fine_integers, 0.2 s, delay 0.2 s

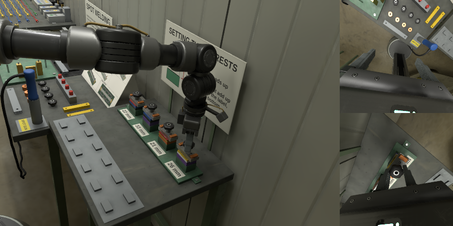R 531 -646 104, 0 0 -100, -89 -46 0, 34. L 352 160 349, 0 0 -100, 0 -100 0, 110. Base. Camera -126 -1008 683, 70 48 -53, 61 -79 10
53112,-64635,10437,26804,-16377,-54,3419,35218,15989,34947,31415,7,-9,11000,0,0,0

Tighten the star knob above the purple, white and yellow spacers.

53226,-64609,10411,30492,-7534,-53,4519,35238,15983,34951,31414,4,-6,11000,-1,-2,-1
